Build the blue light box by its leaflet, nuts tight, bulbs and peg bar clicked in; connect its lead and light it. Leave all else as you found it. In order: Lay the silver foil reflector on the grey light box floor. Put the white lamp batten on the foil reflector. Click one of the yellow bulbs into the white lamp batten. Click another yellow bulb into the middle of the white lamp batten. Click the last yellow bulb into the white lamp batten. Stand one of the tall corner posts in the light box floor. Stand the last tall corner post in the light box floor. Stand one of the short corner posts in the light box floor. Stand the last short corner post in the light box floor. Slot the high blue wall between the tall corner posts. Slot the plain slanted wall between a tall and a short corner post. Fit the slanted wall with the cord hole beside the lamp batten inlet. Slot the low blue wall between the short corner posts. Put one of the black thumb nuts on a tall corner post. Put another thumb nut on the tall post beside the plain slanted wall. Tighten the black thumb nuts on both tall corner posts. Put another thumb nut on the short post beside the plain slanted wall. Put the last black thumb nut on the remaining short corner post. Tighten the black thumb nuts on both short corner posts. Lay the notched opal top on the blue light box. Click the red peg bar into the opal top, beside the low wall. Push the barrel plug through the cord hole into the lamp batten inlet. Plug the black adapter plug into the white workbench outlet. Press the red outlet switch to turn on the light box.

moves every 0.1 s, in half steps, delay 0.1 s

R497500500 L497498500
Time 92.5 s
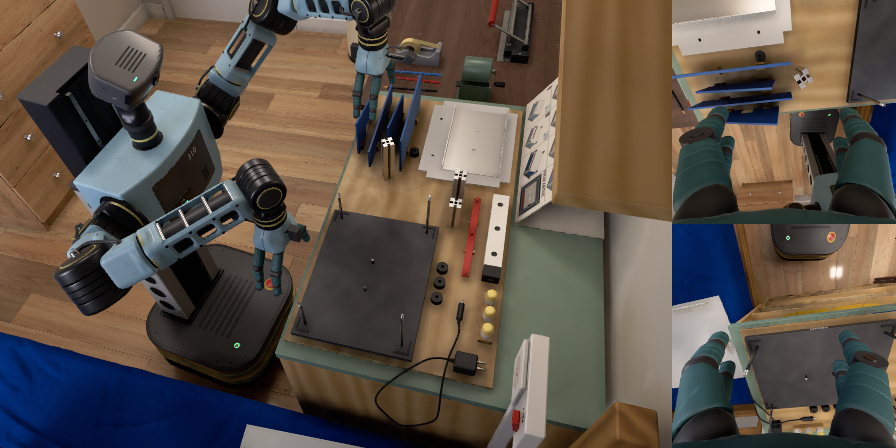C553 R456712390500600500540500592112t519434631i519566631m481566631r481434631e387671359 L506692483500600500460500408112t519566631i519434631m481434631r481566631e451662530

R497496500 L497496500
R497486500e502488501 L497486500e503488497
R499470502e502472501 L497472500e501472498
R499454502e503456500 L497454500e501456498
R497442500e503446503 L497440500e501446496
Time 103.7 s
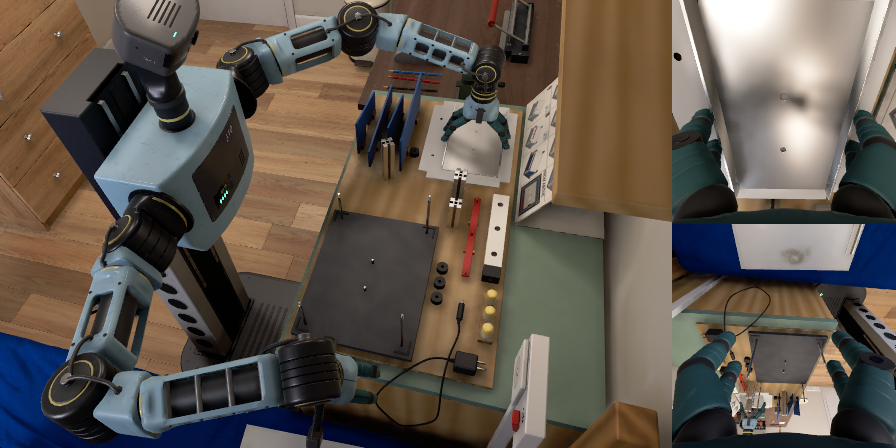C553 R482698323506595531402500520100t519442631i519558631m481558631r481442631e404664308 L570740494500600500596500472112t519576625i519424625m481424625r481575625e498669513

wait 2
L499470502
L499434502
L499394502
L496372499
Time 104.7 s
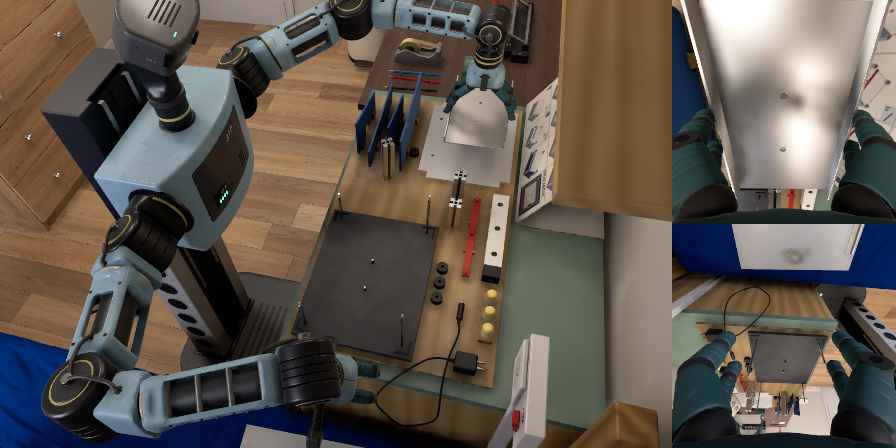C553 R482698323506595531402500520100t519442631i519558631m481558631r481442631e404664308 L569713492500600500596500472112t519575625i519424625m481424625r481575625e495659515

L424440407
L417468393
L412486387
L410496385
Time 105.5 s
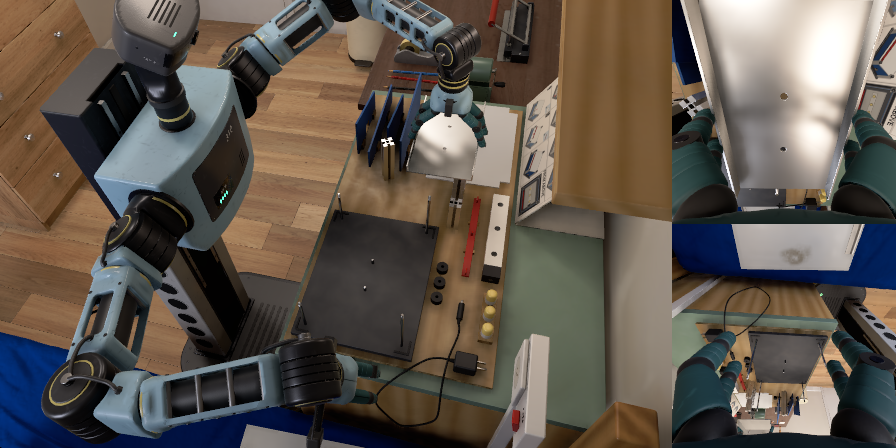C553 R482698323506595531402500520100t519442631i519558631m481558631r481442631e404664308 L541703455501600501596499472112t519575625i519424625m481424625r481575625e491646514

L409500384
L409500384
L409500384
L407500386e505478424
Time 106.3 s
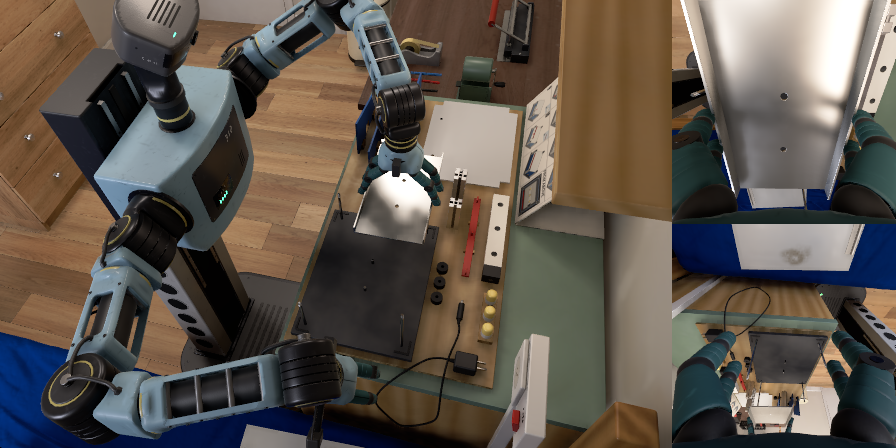C553 R482698322506595531402500520100t519442631i519558631m481558631r481442631e404664308 L512703417501600501596500472112t519575625i519424625m481424625r481575625e493639491

L412518390
L417540399
L437574423
L458602450
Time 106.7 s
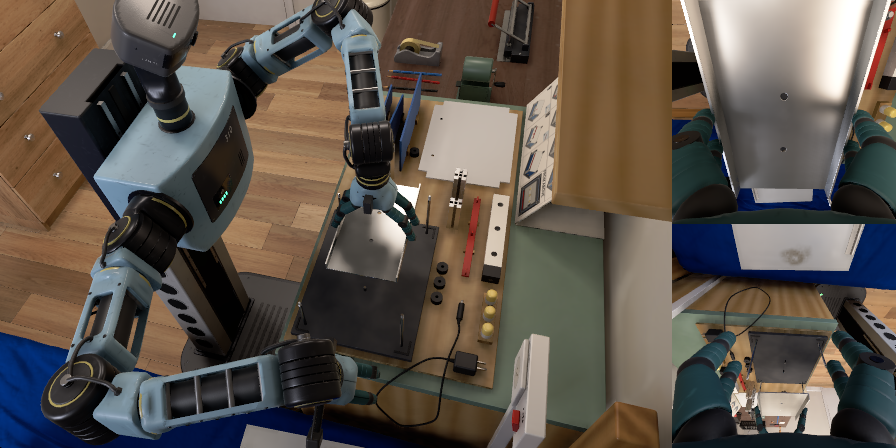C553 R482698322506595531402500520100t519442631i519558631m481558631r481442631e404664308 L500707402500600501596500472112t519575625i519424625m481424625r481575625e491638478

L476612475
L489606491
L494584498
L496562502
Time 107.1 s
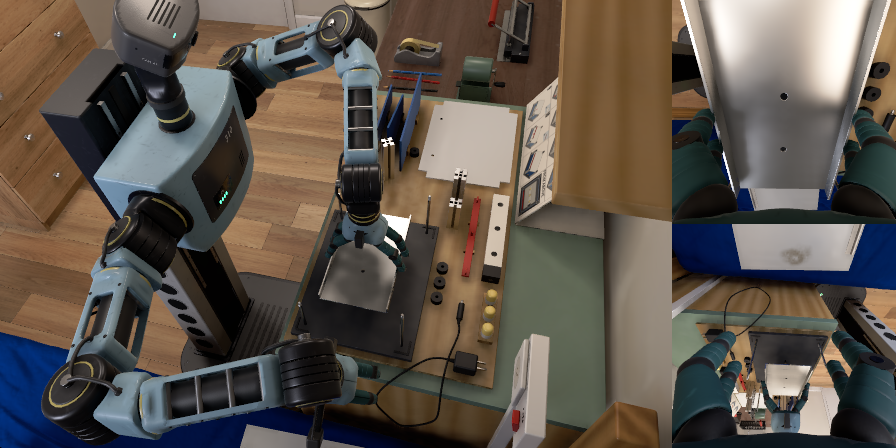C553 R482698323506595531402500520100t519442631i519558631m481558631r481442631e404664308 L497724397500600501596500472112t519575625i519424625m481424625r481575625e493645470

L496536502
L497518503
hold
L499502502m500522508r500482507
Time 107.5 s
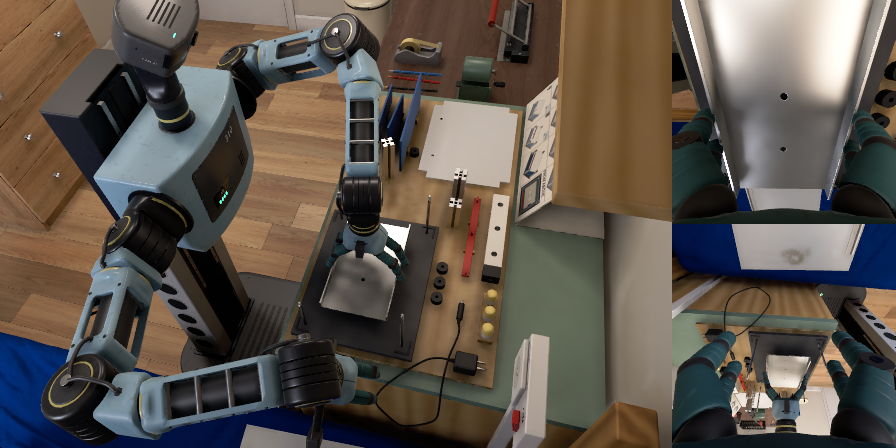C553 R482698322506595531402500520100t519442631i519558631m481558631r481442631e404664308 L496731397500600500596500472112t519575625i519424625m481424625r481575625e494648468

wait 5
L499498504
hold
hold
hold
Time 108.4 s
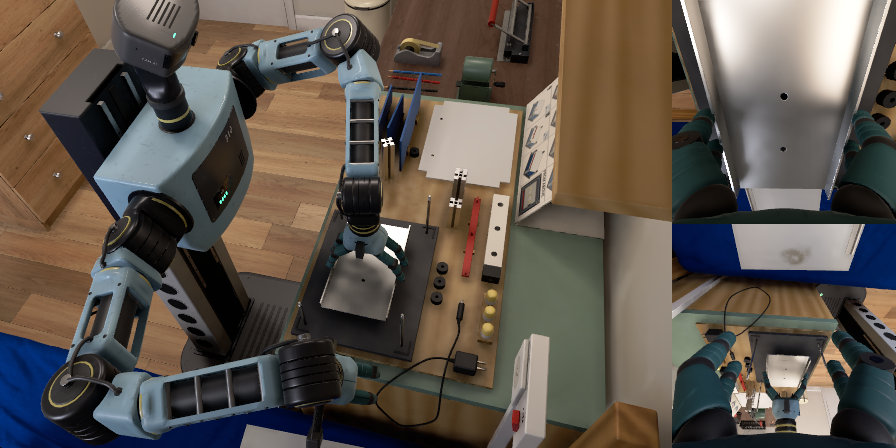C553 R482698322506595531402500520100t519442631i519558631m481558631r481442631e404664308 L496731397500600500596500472112t519575625i519424625m481424625r481575625e494648469

L498508496
L497518487
L497524487
L499522492
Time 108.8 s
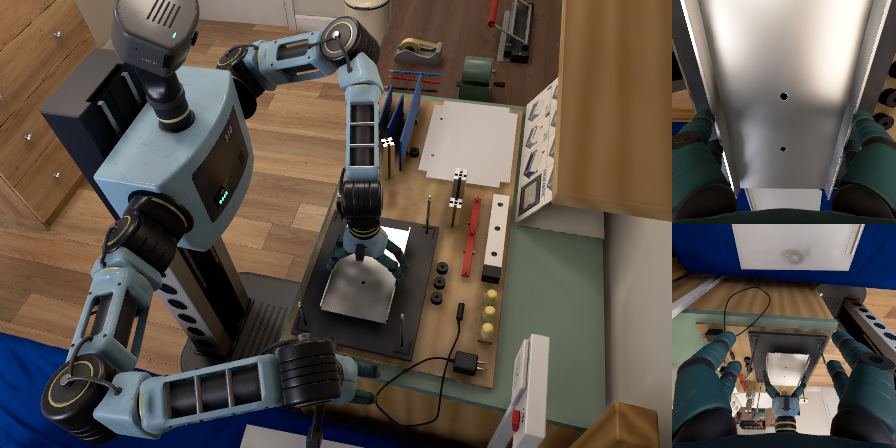C553 R482698323506595531402500520100t519442631i519558631m481558631r481442631e404664308 L496733396500600500596500472112t519575625i519424625m481424625r481575625e494649467

hold
L499506502
hold
hold
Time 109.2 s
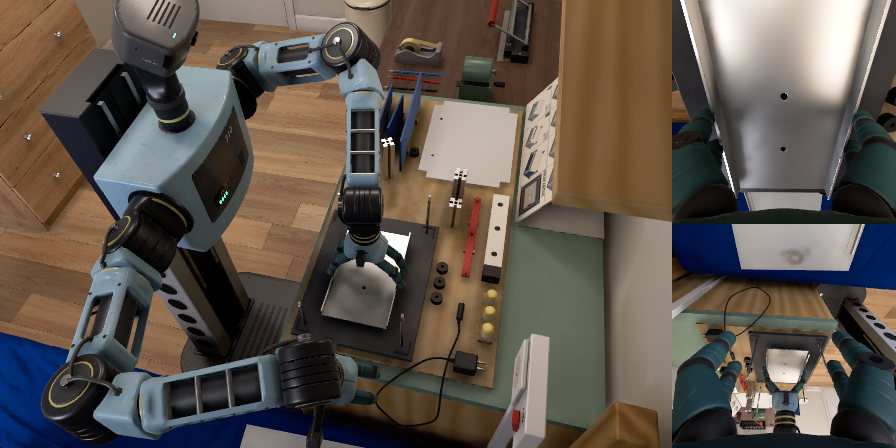C553 R482698323506595531402500520100t519442631i519558631m481558631r481442631e404664308 L496735395500600500596500472112t519575625i519424625m481424625r481575625e494651466

hold
L499502502
L499506502
L499510502
L499512502
L499498502
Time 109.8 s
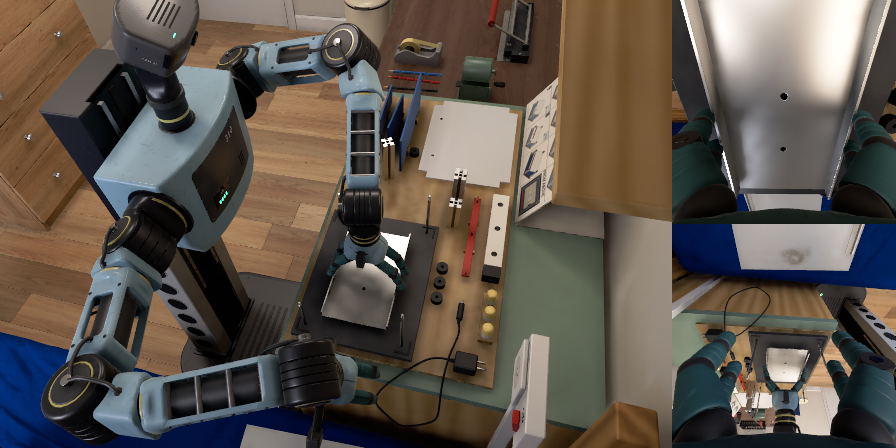C553 R482698322506595531402500520100t519442631i519558631m481558631r481442631e404664308 L496736395500600500596500472112t519575625i519424625m481424625r481575625e494651465

hold
hold
hold
hold
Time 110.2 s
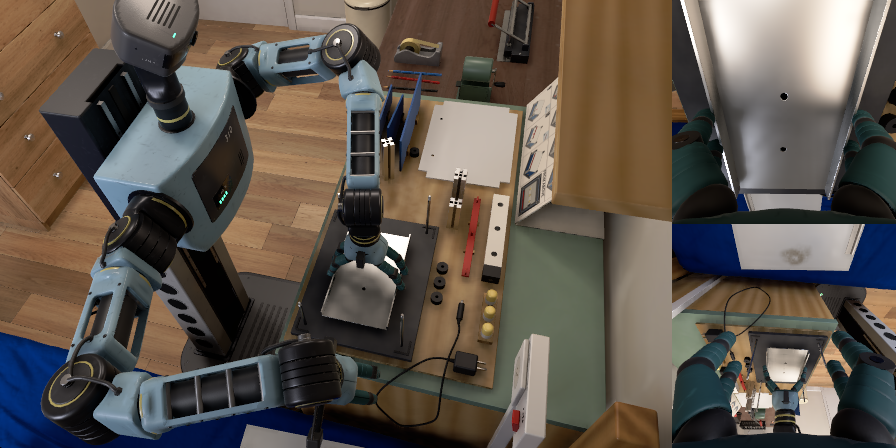C553 R482698322506595531402500520100t519442631i519558631m481558631r481442631e404664308 L496736394500600500596500472112t519575625i519424625m481424625r481575625e494651465

hold
L497498500
L497496500
hold
Lr500483507
hold
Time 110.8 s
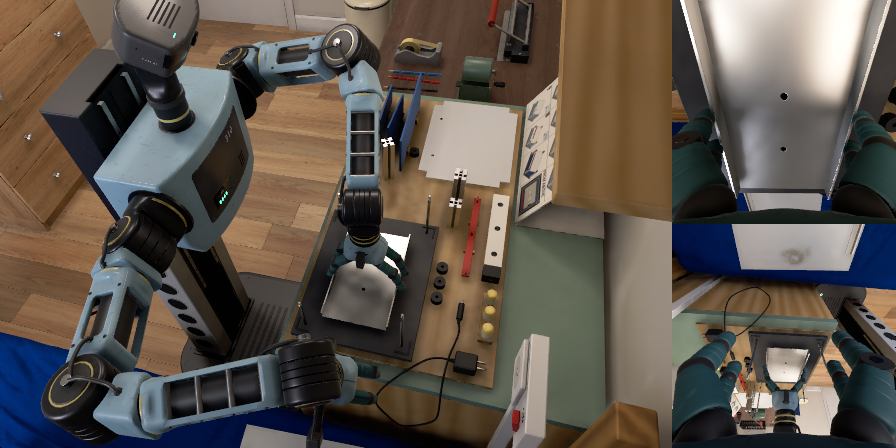C553 R482698322506595531402500520100t519442631i519558631m481558631r481442631e404664308 L496736394500600500596500472112t519575625i519424625m481424625r481575625e494651465

hold
L499500502
L499504502
L497508503
L497512503
L499498502
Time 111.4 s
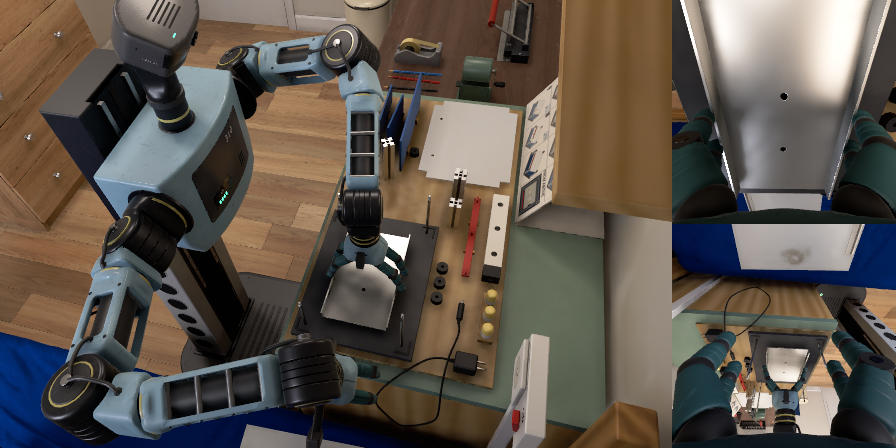C553 R482698322506595531402500520100t519442631i519558631m481558631r481442631e404664308 L496736394500600500596500472112t519575625i519424625m481424625r481575625e494651465

hold
hold
hold
hold
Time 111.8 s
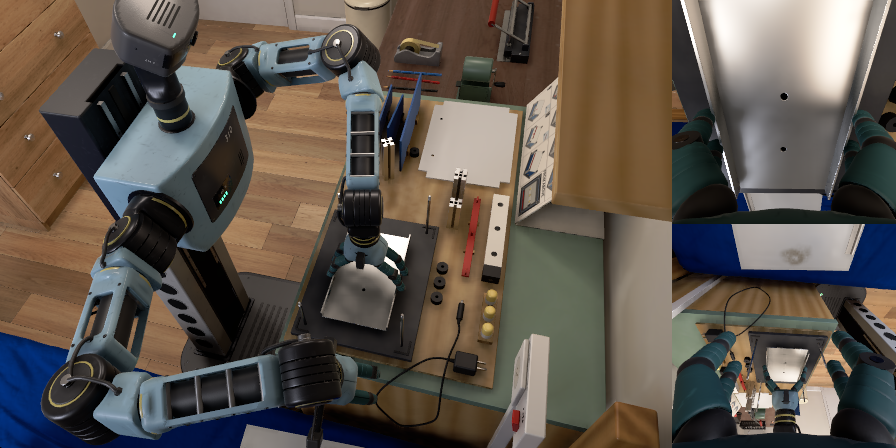C553 R482698322506595531402500520100t519442631i519558631m481558631r481442631e404664308 L496736394500600500596500472112t519575625i519424625m481424625r481576625e494652465

hold
L499498507
L500496510
L500496510
hold
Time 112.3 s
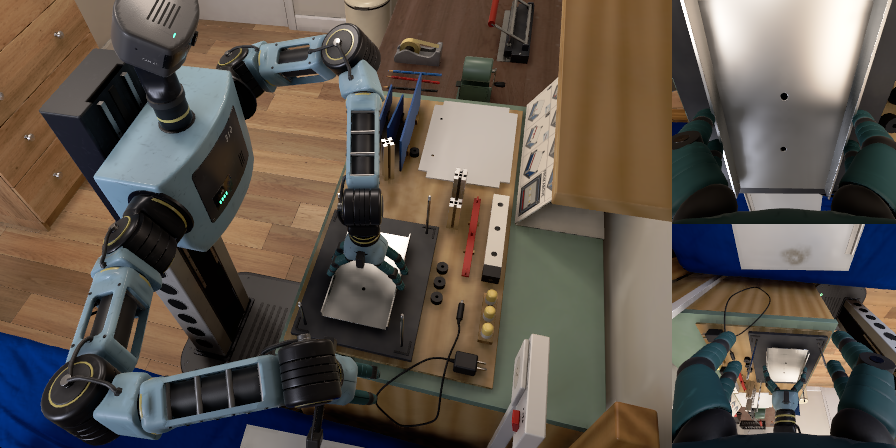C553 R482698322506595531402500520100t519442631i519558631m481558631r481442631e404664308 L496736395500600500596500472112t519575625i519424625m481424625r481576625e494651466

hold
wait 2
L499502502
L499506502t500485506r500484506
L499510502
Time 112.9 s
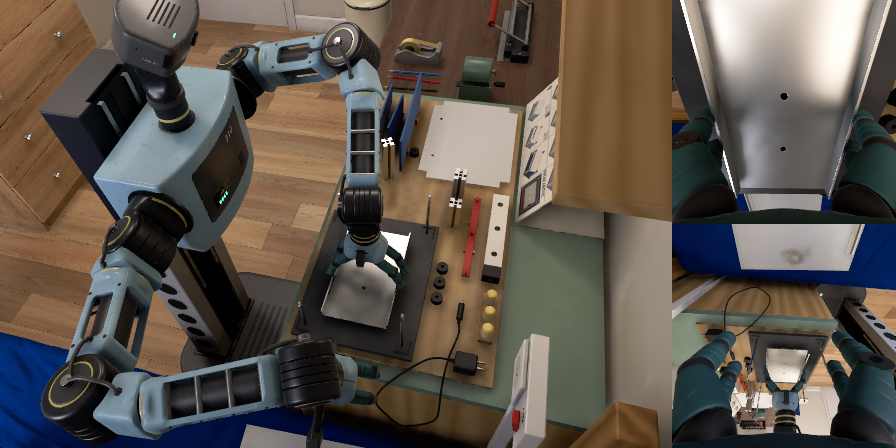C553 R482698322506595531402500520100t519442631i519558631m481558631r481442631e404664308 L496736395500600500596500472112t519575625i519424625m481424625r481576625e494651466

L499498502
hold
hold
hold
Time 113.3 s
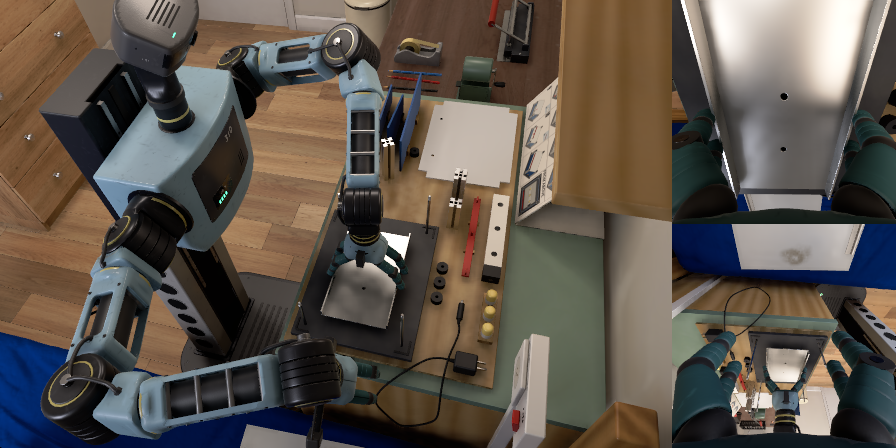C553 R482698322506595531402500520100t519442631i519558631m481558631r481442631e404664308 L496736395500600500596500472112t519575625i519424625m481424625r481576625e494651466

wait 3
L500498500
L500496500500500503500
L500496500
hold
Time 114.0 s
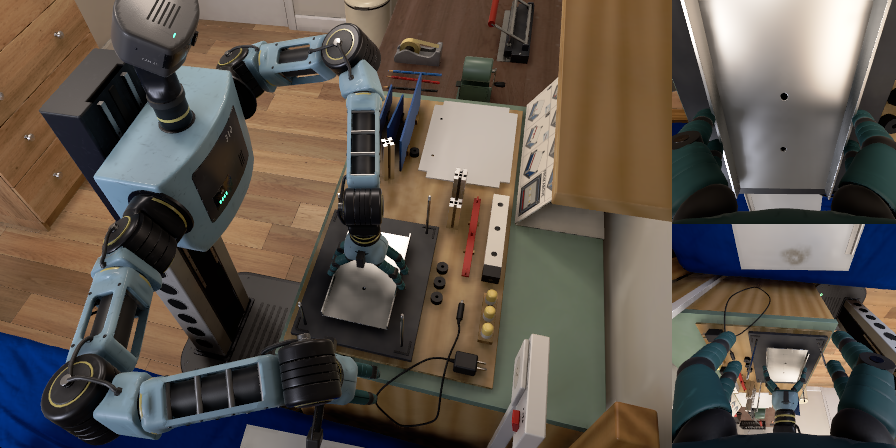C553 R482698322506595531402500520100t519442631i519558631m481558631r481442631e404664308 L496736395499600500596501471112t519575625i519424625m481424625r481575625e494652466

L500498503500498500500
hold
hold
hold
